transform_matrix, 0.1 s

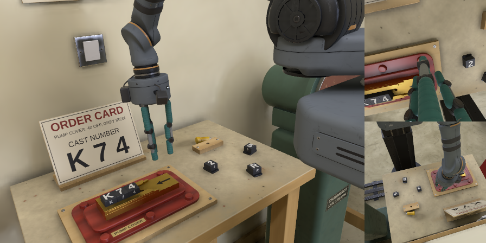R 532 184 949, -11 0 -99, 52 -85 -6, 39. Base. Camera -86 520 1318, 77 -51 -38, -58 -82 -6
matrix: 0.849 0.516 -0.113 0.532 0.519 -0.855 -0.004 0.184 -0.099 -0.056 -0.994 0.949; gripper: 0.039
base: 0.000 0.000 0.000

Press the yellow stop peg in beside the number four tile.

matrix: 0.931 0.333 -0.148 0.561 0.336 -0.942 -0.006 0.133 -0.141 -0.044 -0.989 0.943
